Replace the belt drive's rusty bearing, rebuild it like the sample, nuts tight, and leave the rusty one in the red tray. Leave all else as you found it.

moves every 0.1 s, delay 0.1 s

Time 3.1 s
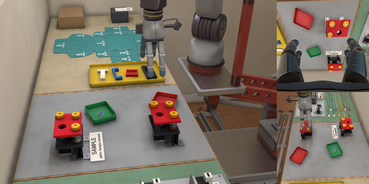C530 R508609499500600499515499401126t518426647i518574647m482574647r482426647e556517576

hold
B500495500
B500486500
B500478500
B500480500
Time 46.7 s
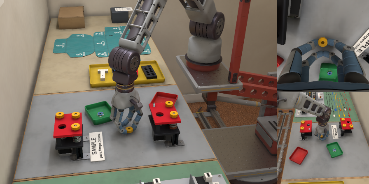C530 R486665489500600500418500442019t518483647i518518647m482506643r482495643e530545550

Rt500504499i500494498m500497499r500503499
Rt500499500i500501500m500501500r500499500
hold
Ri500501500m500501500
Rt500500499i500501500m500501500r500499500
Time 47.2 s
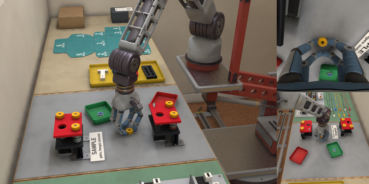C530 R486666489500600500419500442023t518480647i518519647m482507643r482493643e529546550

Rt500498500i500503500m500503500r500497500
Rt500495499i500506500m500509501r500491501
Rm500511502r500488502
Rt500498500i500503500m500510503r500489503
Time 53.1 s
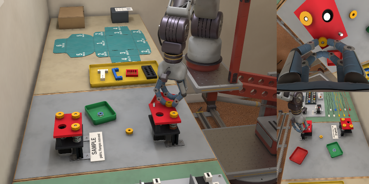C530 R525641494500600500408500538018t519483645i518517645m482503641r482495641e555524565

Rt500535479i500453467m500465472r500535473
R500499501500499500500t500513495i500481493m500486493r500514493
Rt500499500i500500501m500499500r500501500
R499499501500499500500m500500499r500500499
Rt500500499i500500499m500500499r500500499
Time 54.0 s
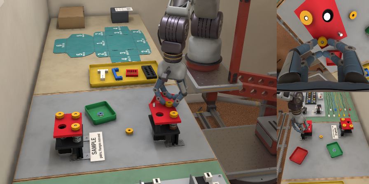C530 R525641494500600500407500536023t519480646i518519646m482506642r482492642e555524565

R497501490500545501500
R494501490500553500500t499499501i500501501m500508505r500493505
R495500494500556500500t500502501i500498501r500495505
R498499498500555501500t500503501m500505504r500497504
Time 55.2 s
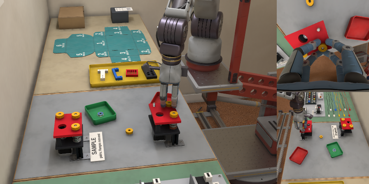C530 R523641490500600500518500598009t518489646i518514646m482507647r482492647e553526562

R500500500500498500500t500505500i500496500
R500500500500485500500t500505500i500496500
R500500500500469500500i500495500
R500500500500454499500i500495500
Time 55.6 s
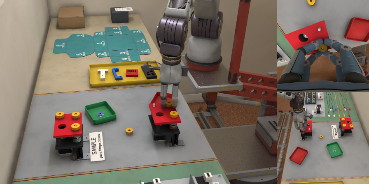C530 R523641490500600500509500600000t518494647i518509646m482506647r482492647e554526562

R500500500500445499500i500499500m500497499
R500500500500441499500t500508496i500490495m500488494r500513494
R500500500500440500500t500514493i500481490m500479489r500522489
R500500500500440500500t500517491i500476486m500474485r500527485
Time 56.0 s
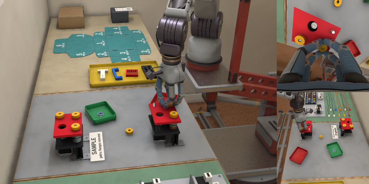C530 R523641490500600500448500585000t519495647i518508647m482506647r482492647e553526562

R500500500500439499500r500526485
R500500500500439499500t499516491
R500500500500440499500
R500500500500440499500
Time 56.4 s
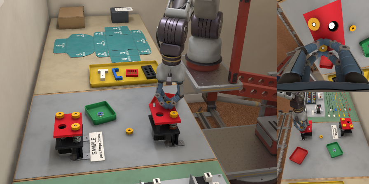C530 R523641490500600500400500503000t519497646i518507646m482504646r482494647e553526562

R500500500500439499500
R500499500500439499500
R500499500500440499500
R500500500499440499500
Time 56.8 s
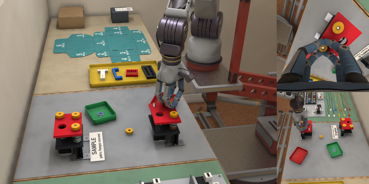C530 R523641490500600500435500424000t519497646i518507646m482504646r482494647e553526562

R500500500499439499500
R500499500500439500500
R500500500500440500500
R500500500500440499500
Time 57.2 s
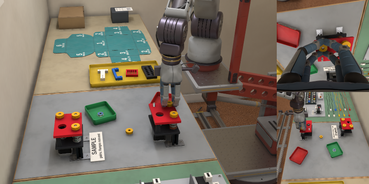C530 R523641490500600500517500402000t519497646i518507646m482504646r482494647e553526562

R500500501500440499500
R500500500500439499500
R500500500500439500500
R500500500500440500500
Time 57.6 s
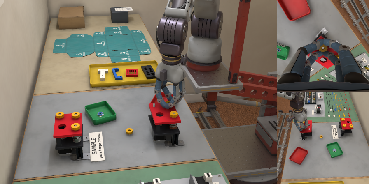C530 R523641490500600500587500451000t519497646i518507646m482504646r482494647e553526562

R500499500500440500500
R500500501500439499500
R500500501500441499500i500477487m500476486r500525486
R500500500500449500500t500509494i500484491m500483490r500518490
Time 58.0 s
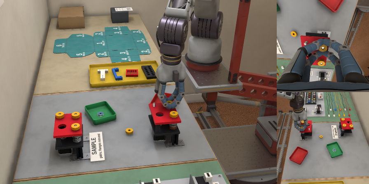C530 R523641490500600500593500536000t519497646i518507646m482504646r482494647e553526562

R500500500500459500500t500498499i500497498m500498497r500503497
R500500500500476500500t500490501i500506500m500509500r500493500
Rt499490501i500508501m500510500r500492500
hold
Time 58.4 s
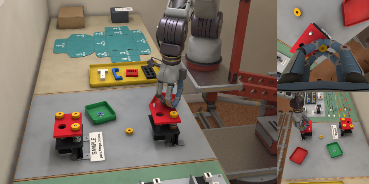C530 R523641490500600500557500582000t519493646i518508646m482506646r482492646e553526562

Rm500505501
R500500500500503500500
R500500500500515500500
R500500500500531500500
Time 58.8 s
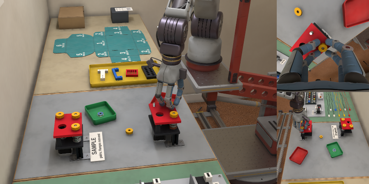C530 R523641490500600500558500581013t518486647i518515647m482514647r482486646e554526562

R500500500500546500500
R500500500500555501500
R500500500500559501500
R500500500500560500500
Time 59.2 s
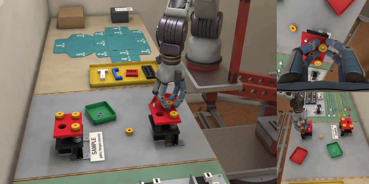C530 R523641490500600500594500534013t518486647i518515647m482515647r482486646e554526562

R500500500500560500500
R500500500501560500500
R500500500501561500500
R500500500500561501500
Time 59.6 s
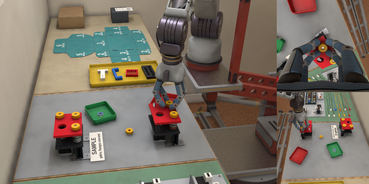C530 R523641490500600500586500449013t518486647i518515647m482515647r482486646e553526562

R500499500500560501500
R500500500500560501500
R500500500500560501500
R500500500500560501500
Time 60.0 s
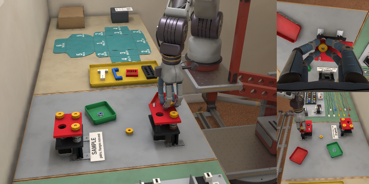C530 R523641490500600500515500401013t518486647i518515647m482515647r482486646e553526562

R500500500500561500500
R500500500500561500500
R500500500500560501500
R500500500500560501500
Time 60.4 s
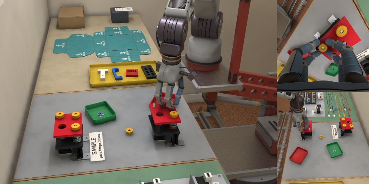C530 R523641490500600500433500426013t518486647i518515647m482515647r482486646e553526562

R500500500500560501500
R500500500500560501500
R500500500500561500500
R500500500500561500500
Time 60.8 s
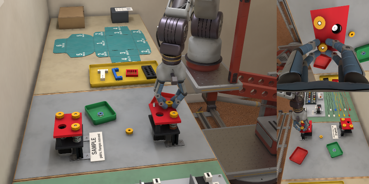C530 R523641490500600500400500505013t518486647i518515647m482515647r482486646e554526562

R500500500500560501500
R500500500500560501500
R500500500500560501500
R500500500500559500500t500502500i500498500m500498500r500501500
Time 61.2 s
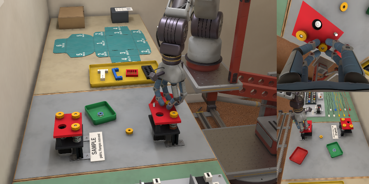C530 R523641490500600500440500580013t518486647i518515647m482515647r482486646e554526562

R500500500500551500500t500505500i500495500m500494500r500505500
R500500500500541500500
R500500500501523501500t500505500i500495500m500494500r500505500
R500500500501508500500t500505500i500495500m500494500r500505500
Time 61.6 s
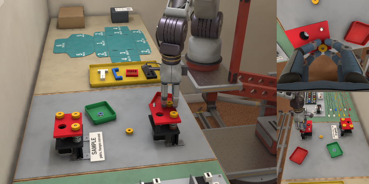C530 R523641490500600500511500599006t518490647i518511647m482511647r482489647e553526563

R500500500500501500500t500505500i500495500m500495500r500505500
Rt500501500i500497500m500498499r500503500
Rt500507497i500490496m500488495r500510496
R500500500500498500500t500514493i500481490m500479489r500519490
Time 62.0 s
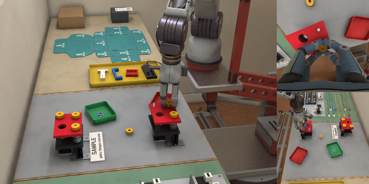C530 R523641490500600500518500598000t518493647i518507647m482508648r482492647e553526562

R500500500500485500500t500517492i500478488m500476487r500522488
R500500500500469500500t500516492
R500500500500454499500
R500500500500445499500t500511494i500483491m500482491r500517491
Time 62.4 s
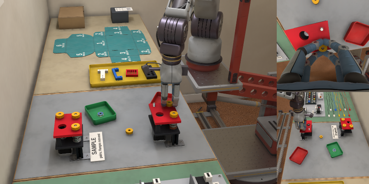C530 R523641490500600500496500600000t519495646i518506646m482505646r482494646e554526562

R500500500500441499500t500512493i500482490m500481490r500518490
R500499500500440500500t500514493i500479489m500479489r500521489
R500500500500439499500t499516492i500477487m500477487r500523487
R500500500500439499500t499516491i500476486m500476486r500524486
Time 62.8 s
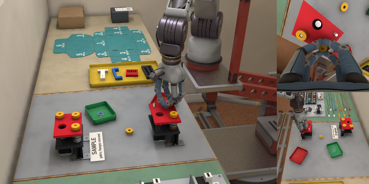C530 R523641490500600500423500564000t519495646i518506646m482505646r482494646e554526562

R500500500500440499500
R500499500499440499500
R500499500499439499500
R500500500500439499500
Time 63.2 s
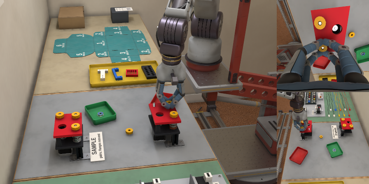C530 R523641490500600500402500481000t519496646i518506646m482504646r482494646e553526562

R500500500500440500500
R500500500500440500500
R500499501500439499500
R500500501500439499500
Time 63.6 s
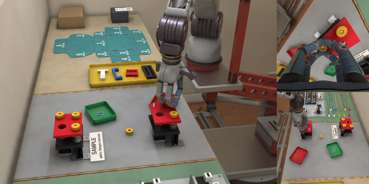C530 R523641490500600500453500412000t519496646i518506646m482504646r482494646e554526562

R500500500500440499500
R500499500500440500500
R500500500500440500500
R500500500500439499500
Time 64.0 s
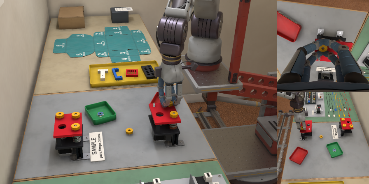C530 R523641490500600500538500408000t519496646i518506646m482504646r482494646e554526562

R500500500500439499500
R500500500500440499500
R500499500500440500500
R500500500500439500500
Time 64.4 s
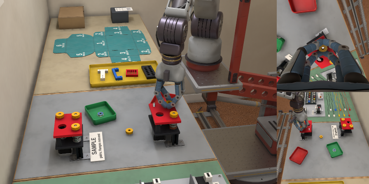C530 R523641490500600500596500471000t519496646i518506646m482504646r482494646e553526562

R500500500500439499500
R500500500500441499500r500523487
R500500501500449500500t500510495i500483491m500484491r500516491
R500499501500460500500t500498498i500497497m500499497r500503497
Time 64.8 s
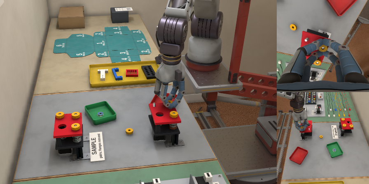C530 R523641490500600500583500555000t519496646i518506646m482504646r482494646e553526562

R500500500500477500500t500491500i500508500m500509500r500493500
R500500500500491500500t500491501i500509501m500510501r500492501
Ri500508501m500509501r500493501
Ri500505501
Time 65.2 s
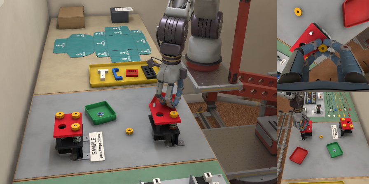C530 R523641490500600500557500582006t519488646i518510646m482510646r482489646e554526562

R500500500500503500500i500502500
R500500500500516500500
R500500500500531500500
R500500500500545500500
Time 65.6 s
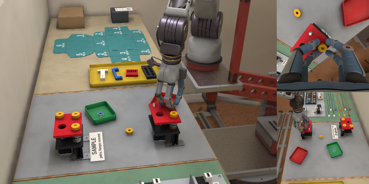C530 R523640490500600500564500577013t519486647i518515647m482515646r482485647e554526562

R500500500500555501500
R500500500500560501500
R500500500500560501500
R499500500500560500500
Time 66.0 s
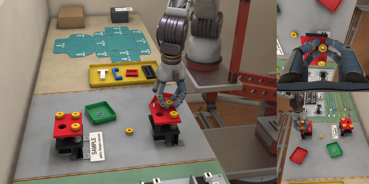C530 R523640490500600500599500512013t519486647i518515647m482515646r482485647e554526563

R500500500500560500500
R500500500500561501500
R500500500500561501500
R500500500500560500500
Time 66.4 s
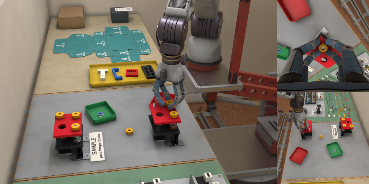C530 R523640490500600500573500431013t519486647i518515647m482515646r482485647e554526563

R500500500500560500500
R500500500500560501500
R500500500500560501500
R500500500500561500500
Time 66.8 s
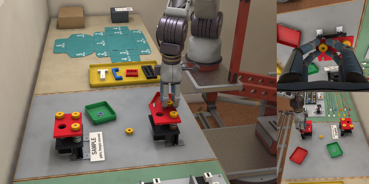C530 R523640490500600500493500400013t519486647i518515647m482515646r482485647e554526563

R500500500500561500500
R500500500500560501500
R500500500500560501500
R500500500500560500500
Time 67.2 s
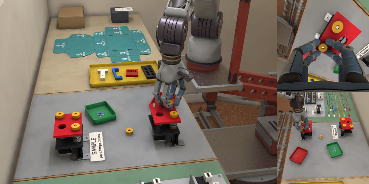C530 R523640490500600500418500442013t519486647i518515647m482515646r482485647e554526563

R500500500500560500500
R500500500500561501500
R500500500500561501500
R500500500500560501500
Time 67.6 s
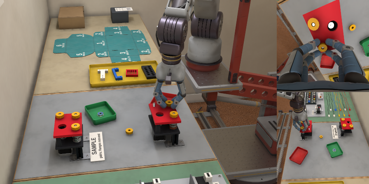C530 R523640490500600500404500527013t519486647i518515647m482515646r482485647e554526563

R500500500500560500500
R500500500500560500500
R500500500501559500500t500503500i500498500m500499500r500502500
R500500500501551501500t500506500i500495500m500496500r500505500
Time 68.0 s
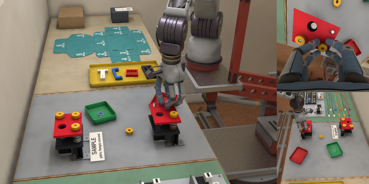C530 R523640490500600500459500591013t519486647i518515647m482515646r482485647e553526563

R500500500500540501500
R500500500500523500500t500506500i500495500m500495500r500505500
R500500500500509500500t500506500i500495500m500495500r500505500
Ri500495500m500495500r500505500
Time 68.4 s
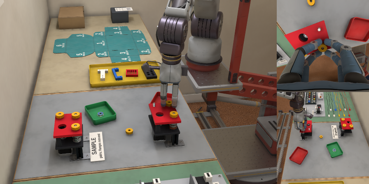C530 R523640490500600500516500599003t519492647i518510647m482511646r482490647e553526563

Ri500495500m500495500r500500499
R500500500500497500500t500502499i500498499m500499500r500502499
R500500500500484500500t500509496i500489495m500490496r500512495
R500500500500469500500t500515492i500480489m500482490r500521490
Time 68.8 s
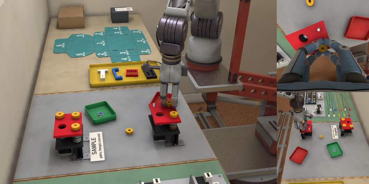C530 R523640490500600500517500599000t519494648i518508648m482507647r482491647e554526562

R500500500500455499500t500518489i500474485m500477486r500526486
R500500500500445499500t499517490i500475486m500478487r500524487
R500499500500441499500
R500499500500440500500
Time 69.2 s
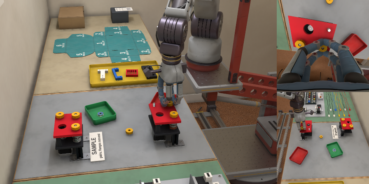C530 R523641490500600500458500591000t519498645i518505646m482505645r482495646e553526562

R500499500499439499500
R500499500500439499500
R500499500500440499500t500514492
R500500500500440499500
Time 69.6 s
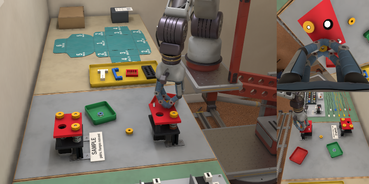C530 R523640490500600500403500525000t519499645i518505646m482505645r482495646e553526562

R500499500499439499500
R500499500499439500500
R500500500500440500500
R500500500500440499500
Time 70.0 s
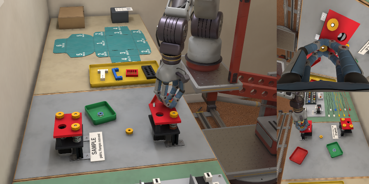C530 R523640490500600500420500440000t519499645i518506646m482505645r482495646e554526563

R500499500500439499500
R500499500500439499500
R500500500500440500500
R500500500500440500500
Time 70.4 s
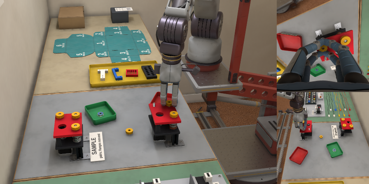C530 R523640490500600500495500400000t519499645i518506646m482505645r482495646e554526563

R500499500500439499500
R500500500500439499500
R500500500500440499500
R500499500500440500500
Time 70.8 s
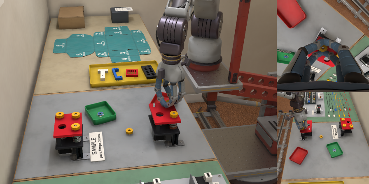C530 R523640490500600500574500433000t519499645i518506646m482505645r482495646e553526562

R500500500500440500500
R500500500500439499500
R500500500500439499500
R500500501500441499500m500479488r500523487
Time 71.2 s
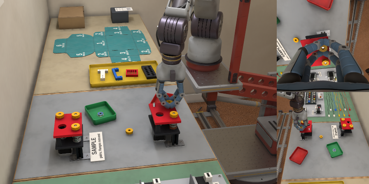C530 R523640490500600500599500515000t519499645i518506647m482505645r482495646e553526562

R500499501500449500500t499507495i500483490m500486492r500516491
R500500500500460500500t499495500i500497497m500499498r500502498
R500500500500477500500t499487502i500507500m500508501r500492501
R500499500500491500500t500487502i500510501m500509501r500491501
